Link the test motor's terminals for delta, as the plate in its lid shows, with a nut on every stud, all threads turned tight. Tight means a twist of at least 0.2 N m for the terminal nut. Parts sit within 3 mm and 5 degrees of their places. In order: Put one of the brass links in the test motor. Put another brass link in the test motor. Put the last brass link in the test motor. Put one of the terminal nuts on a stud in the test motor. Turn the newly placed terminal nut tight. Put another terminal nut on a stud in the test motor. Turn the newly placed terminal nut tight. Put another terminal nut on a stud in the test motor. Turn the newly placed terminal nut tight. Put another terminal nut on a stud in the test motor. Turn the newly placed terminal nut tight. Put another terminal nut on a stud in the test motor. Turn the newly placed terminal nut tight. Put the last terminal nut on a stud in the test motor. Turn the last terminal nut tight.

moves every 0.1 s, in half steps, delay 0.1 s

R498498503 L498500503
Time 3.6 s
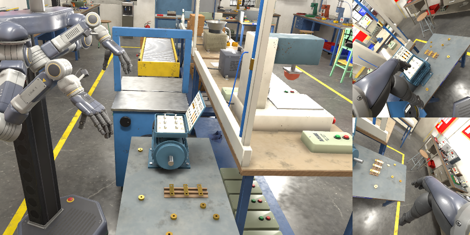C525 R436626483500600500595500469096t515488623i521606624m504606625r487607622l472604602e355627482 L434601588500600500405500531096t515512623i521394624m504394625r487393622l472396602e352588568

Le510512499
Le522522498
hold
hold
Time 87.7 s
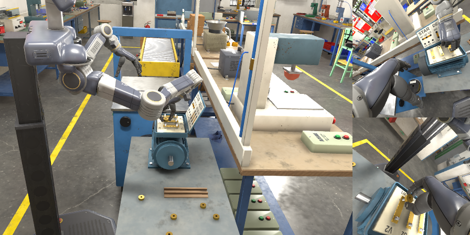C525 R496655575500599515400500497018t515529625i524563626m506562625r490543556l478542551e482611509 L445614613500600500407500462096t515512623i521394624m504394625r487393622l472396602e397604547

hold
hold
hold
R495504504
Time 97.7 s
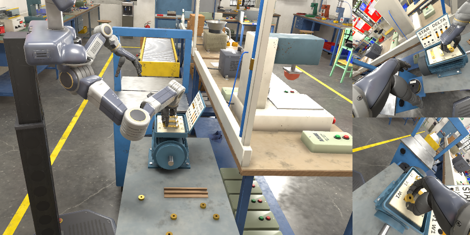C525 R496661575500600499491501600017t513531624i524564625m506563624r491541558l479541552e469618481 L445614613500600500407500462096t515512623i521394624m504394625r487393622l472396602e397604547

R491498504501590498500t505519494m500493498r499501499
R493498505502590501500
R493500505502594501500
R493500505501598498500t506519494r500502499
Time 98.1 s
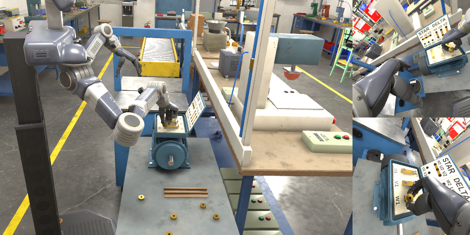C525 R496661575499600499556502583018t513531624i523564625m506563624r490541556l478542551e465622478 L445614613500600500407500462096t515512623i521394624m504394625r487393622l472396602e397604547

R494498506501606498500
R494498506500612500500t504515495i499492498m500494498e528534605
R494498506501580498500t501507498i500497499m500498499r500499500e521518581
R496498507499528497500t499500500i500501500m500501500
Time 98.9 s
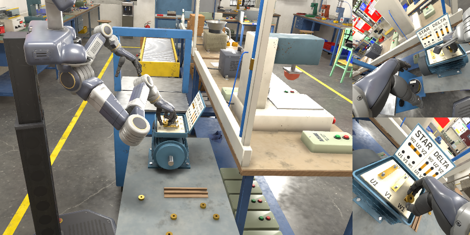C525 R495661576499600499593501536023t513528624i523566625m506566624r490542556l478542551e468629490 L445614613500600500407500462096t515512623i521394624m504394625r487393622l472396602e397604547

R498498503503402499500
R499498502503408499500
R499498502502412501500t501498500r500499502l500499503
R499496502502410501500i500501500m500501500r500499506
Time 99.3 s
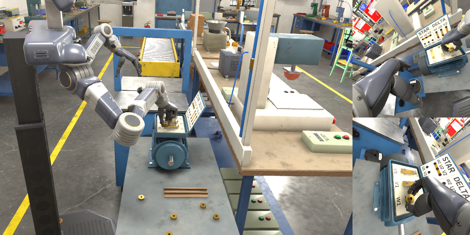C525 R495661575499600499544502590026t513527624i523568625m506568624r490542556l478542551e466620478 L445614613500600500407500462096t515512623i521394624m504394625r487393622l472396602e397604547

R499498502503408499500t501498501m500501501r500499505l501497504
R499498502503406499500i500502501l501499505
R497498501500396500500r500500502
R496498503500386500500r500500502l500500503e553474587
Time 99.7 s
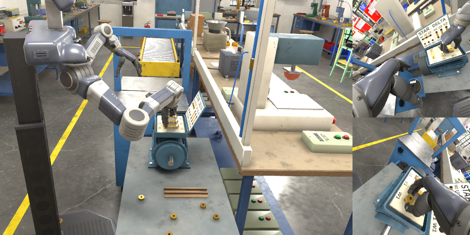C525 R495661575500600499478501598029t514525624i523569625m506569625r490541561l479539556e470618483 L445614613500600500407500462096t515512623i521394624m504394625r487393622l472396602e397604547

R496498503500382500500r500500502l500500502
R498498503501382498500t501506500i500494500m500495500r500500504e544462607
R496498503501382498500
R497498501500392500500t501502499i500498499m500499499
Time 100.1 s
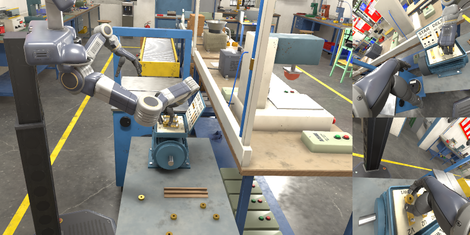C525 R495661576500600500411500546028t514526625i523569626m506568626r490541564l479539559e481611503 L445614613500600500407500462096t515512623i521394624m504394625r487393622l472396602e397604547

R497498501498436499500t501508498i500497499m500497499r500500499
R497500501498478499500t500514496i500494498m500495498r500500497l500500497e505486524
R497500498t501520494i499491497m500492497l501500497
Rt501518495i499492498r500500497
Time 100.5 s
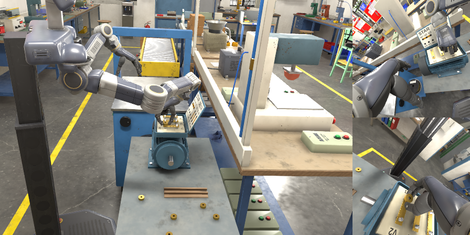C525 R496661576500600500400500497020t516529624i524565625m506564624r490541565l478539559e484607516 L445614613500600500407500462096t515512623i521394624m504394625r487393622l472396602e397604547

R496500500500512500500i499492498r500500497l501501498
R496500500500554500500t503521493i499491497m500493497l500500498
R496500500498598499500t503522492i498490497r500500497l500500498e481532414
R495500497498616499500t503520493i498491497r500500497l500500498
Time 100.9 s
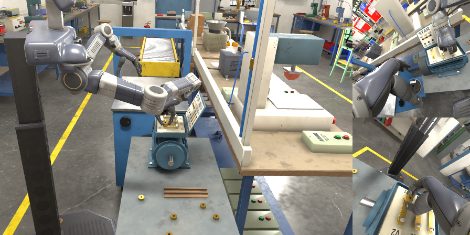C525 R496661576500600500401500513019t515529624i524564625m506563624r490541561l479540555e483608512 L445614613500600500407500462096t515512623i521394624m504394625r487393622l472396602e397604547

R494500499501620498500t503519494i498492498m499494498l500501498e458538390
R494500499501622498500t504518494m499494498r500501497l500501498
R493500501502618501500i499493498l500501498e449524407
R495500502502610501500
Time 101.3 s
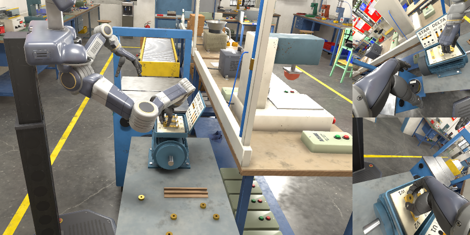C525 R496661575501600498447502585019t514530624i523564625m506563624r490541558l479541553e475616489 L445614613500600500407500462096t515512623i521394624m504394625r487393622l472396602e397604547

R495500502502600501500t505517495m500494498r499501499l500501499
R494500503501594498500e470518467
R494498503501592498500
R494498503500590500500
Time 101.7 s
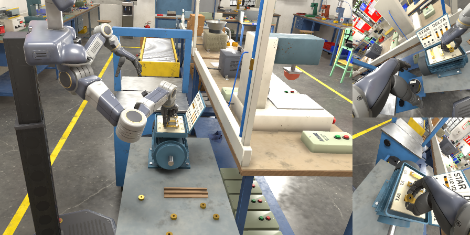C525 R496661575500600499520501598019t514530624i523564625m506563624r490542556l478542551e467618478 L445614613500600500407500462096t515512623i521394624m504394625r487393622l472396602e397604547

R493500505500594500500
R493500505501598498500
R494498506501604498500
R495498504501612498500
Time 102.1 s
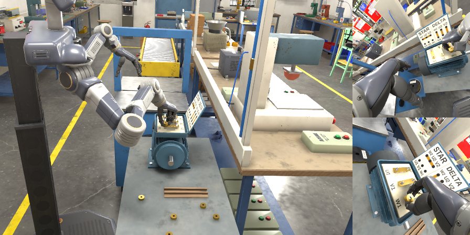C525 R495661575499600499579501562018t515530624i523564625m506564624r490542556l478542551e467625482 L445614613500600500407500462096t515512623i521394624m504394625r487393622l472396602e397604547

R495498504501592498500t502508498i499496499m500496499e522524588
R495498504501546498500t499500500i500499500m500499500
R496498503500486500500t500498500i500502500m500501500
R496500503500428500500t500497500i500503500m500503500e484482429
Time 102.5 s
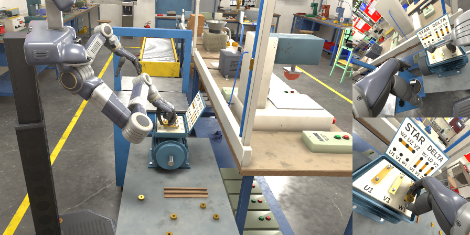C525 R495661575499600500600501506020t515530624i523564625m506565625r490542556l478542551e470630498 L445614613500600500407500462096t515512623i521394624m504394625r487393622l472396602e397604547

R496500500500398500500t500497500i500504500m500503500
R497498498501396498500i500502500e476462416
R500496500503400499500
R499496502502406501500m500500499
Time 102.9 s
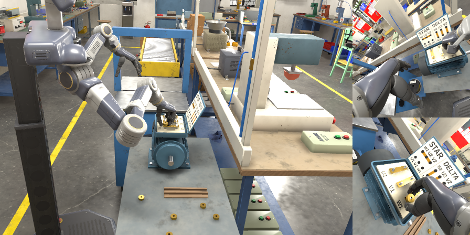C525 R495661575499600499576502565026t515526624i523568625m506568625r490542556l478542551e466624482 L445614613500600500407500462096t515512623i521394624m504394625r487393622l472396602e397604547

R501496503503410499500t500499500i500501500r500499502l500499501
R501496503503412499500t500498500m500501500r500499504l501498503
R500498500503410499500l501497504
R497498501500408500500i500501500r500499506l501499505
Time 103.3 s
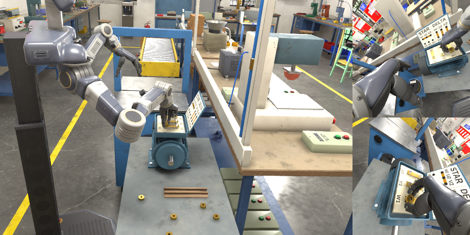C525 R495661575500600499518501598028t515525624i523568625m506568624r490541558l478541552e467617477 L445614613500600500407500462096t515512623i521394624m504394625r487393622l472396602e397604547

R496498503500400500500
R498498503500388500500r500500504l500499503e548482582
R498498503500382500500r500500502l500500502
R496498503502380501500t500502500i500499500m501499500r500500502l500500502e546464606
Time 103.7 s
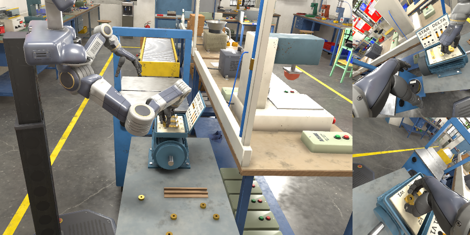C525 R495661575500600499445501584030t515524624i523569625m506569625r490540564l479539557e475615490 L445614613500600500407500462096t515512623i521394624m504394625r487393622l472396602e397604547

R497500501500380500500t500504500i500496500m501496500
R497498501501384498500
R497498501500422500500t500504500i500496500m500496500e513472571
R497498501498470499500t500501500i500501500m500501500
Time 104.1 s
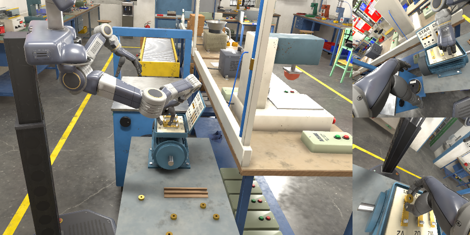C525 R495661576500600500400500510024t515527624i523566625m507566625r490540566l478539559e483608512 L445614613500600500407500462096t515512623i521394624m504394625r487393622l472396602e397604547

Rt500509498i500497499m499498499r500500498l501500499
Rt501512496i499495498m499496498r500500497l501500497
Rt500509497i499497499m500497499
Rt501510497i499496499m500497499r500500497l501500497
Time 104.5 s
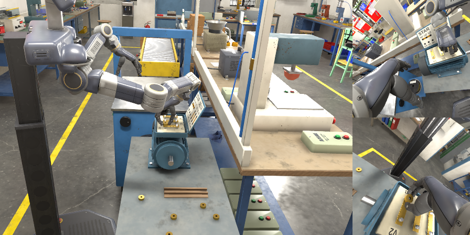C525 R496661576500600500400500497020t515529624i524565625m506564624r490540564l479539558e484606516 L445614613500600500407500462096t515512623i521394624m504394625r487393622l472396602e397604547

R496500500500518500500t501514497i499494499m500495499r500500497
R496500500500564500500t502514496l500500498
R496500500500602500500t502517495i499493498m500495498r500500497l500500498e480532409
R496500500500616500500t503519494i499492498m500495498l500500498
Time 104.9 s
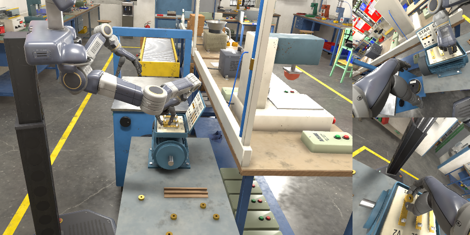C525 R496661576501600499402501518019t514529624i523564625m506563624r490540561l479539555e483608511 L445614613500600500407500462096t515512623i521394624m504394625r487393622l472396602e397604547

R496500500500620500500t504521493i499491497m500494497r500501497l500501498e458536394
R496500500500620500500t505523492i499489497m500491497l500501498
R495498502501616498500r500501498e451518411
R495498502501604498500t505522493r500501499l500501499
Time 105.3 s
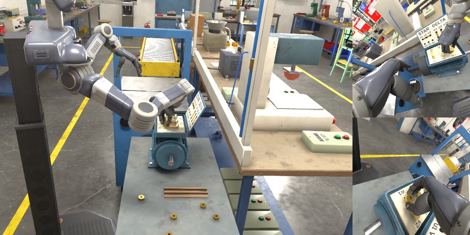C525 R496661575500600499451501587018t513531623i524564625m506563624r490540558l479540552e475615488 L445614613500600500407500462096t515512623i521394624m504394625r487393622l472396602e397604547

R494500503502594501500t505520493i498491497m500492497r500501499
R494500503500592500500t505518494m500493497l500501499e473516471
R494498503500590500500t505516495i498493498m500494498r499501499
R494500503500588500500t505515496
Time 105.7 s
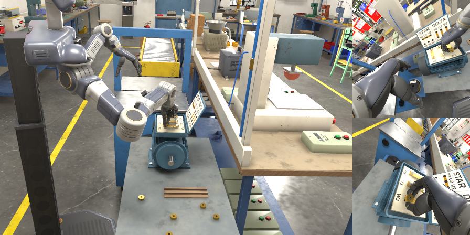C525 R496661575499600499523501597017t513530624i524563625m506563624r490541557l478541551e467617477 L445614613500600500407500462096t515512623i521394624m504394625r487393622l472396602e397604547

R494500503501590498500i498494498m500495498r500502499
R494500503499594497500t506514496
R493500505498602499500e523538574
R494500506500612500500e531534600
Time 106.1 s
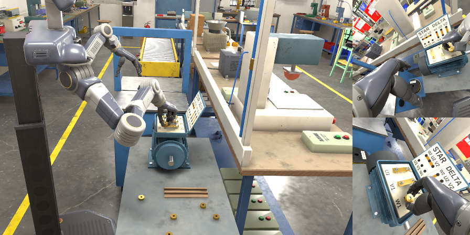C525 R495661575499600500579501561018t514530624i524564625m506563624r490543556l478542551e466624482 L445614613500600500407500462096t515512623i521394624m504394625r487393622l472396602e397604547

R494498506500590500500t502507498i499496499m500497499e526524590
R495498504498544499500t499500500i501500500m500500501
R495500504498484499500t499498500i500502500m500501500
R496500503500428500500t500497500i500503500m500502500e483480428
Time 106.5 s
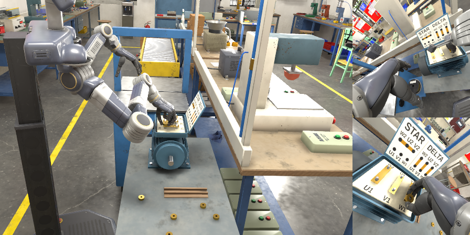C525 R495661575499600500600501506020t514530624i524565625m506564625r490543556l478542551e471629497 L445614613500600500407500462096t515512623i521394624m504394625r487393622l472396602e397604547

R496498500500398500500t500497500i500504500m500503499
R497498498501398498500i500501500e478460417
R497498501501402498500e492442436
R499498502500408500500
